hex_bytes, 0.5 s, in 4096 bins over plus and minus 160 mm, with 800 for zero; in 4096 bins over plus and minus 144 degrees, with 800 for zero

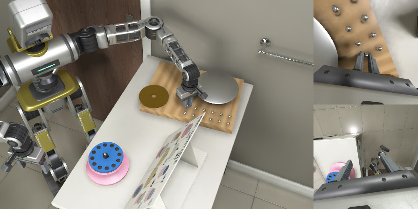R -456 1134 638, 0 100 0, -97 0 25, 82. L 135 1256 1033, -1 100 0, -87 -1 -50, 14. Base. Camera 1307, -1 77 64, 100 1 0

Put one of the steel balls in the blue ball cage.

800800800800800800403920BB9608800800800E9B800800800
